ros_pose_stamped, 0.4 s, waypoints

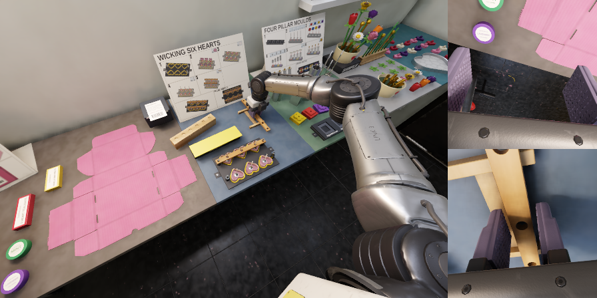R 583 -522 808, 0 0 -100, -17 -98 0, 29. L 620 407 1043, 0 0 -100, 0 -100 0, 94. Camera 215 -42 1401, 42 -32 -85, -61 -79 0
right_pose: {position: {x: 0.5834, y: -0.5217, z: 0.8077}, orientation: {x: 0.996, y: -0.088, z: 0.003, w: 0.001}}
right_gripper: {position: 0.0288}
left_pose: {position: {x: 0.6201, y: 0.4072, z: 1.0431}, orientation: {x: 1.000, y: 0.001, z: 0.000, w: 0.000}}
left_gripper: {position: 0.0940}

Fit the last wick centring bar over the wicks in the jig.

right_pose: {position: {x: 0.5832, y: -0.5215, z: 0.8076}, orientation: {x: 0.996, y: -0.087, z: 0.002, w: 0.002}}
right_gripper: {position: 0.0133}
